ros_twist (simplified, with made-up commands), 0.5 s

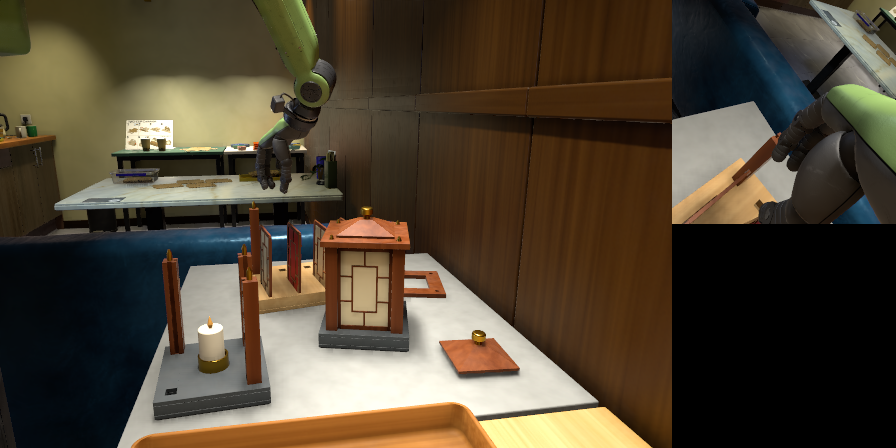R 324 -471 247, 0 3 -100, 36 93 3, 37, tips 15 21 124, 24 72 126, 6 73 125, -10 40 66. Base. Camera -459 -1007 402, 86 44 -25, 45 -89 0

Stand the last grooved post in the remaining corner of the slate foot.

twist: {linear: {x: 0.041, y: 0.077, z: -0.018}, angular: {x: -0.04, y: -0.08, z: -0.39}}
gripper: {position: 0.037}
thumb: {thumb_x: 0.000, thumb_y: 0.000, thumb_z: 0.000}
index: {index_x: 0.000, index_y: 0.000, index_z: 0.000}
middle: {middle_x: 0.000, middle_y: 0.000, middle_z: 0.000}
ring: {ring_x: 0.000, ring_y: 0.000, ring_z: 0.000}
cmd_vel: {linear: {x: 0.000, y: 0.000}, angular: {z: 0.000}}
